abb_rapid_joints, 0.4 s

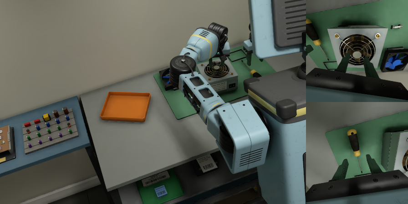R joints 112 17 -98 65 93 -84 45, 603 -112 105, -1 -1 -100, -6 100 -1, 55. L joints 115 16 -98 68 -91 76 -143, 625 76 132, 16 -5 -99, 29 96 -1, 42. Torso joints 441. Base. Camera -572 575 1235, 69 -10 -71, -26 -96 -13
T_ROB_R: MoveAbsJ [112.2,16.6,-97.6,65.3,93.1,-83.5,44.9], vmax, fine, tool0;
T_ROB_R: g_MoveTo 54.6;
T_ROB_L: MoveAbsJ [114.9,15.5,-97.5,68.5,-91.1,76.2,-143.1], vmax, fine, tool0;
T_ROB_L: g_MoveTo 41.6;
Set_torso [440.9];
Set_base [0.0,0.0,0.0];

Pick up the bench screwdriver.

T_ROB_L: MoveAbsJ [113.6,15.4,-98.1,68.3,-92.0,74.9,-142.9], vmax, fine, tool0;
Set_base [-0.1,0.0,0.0];
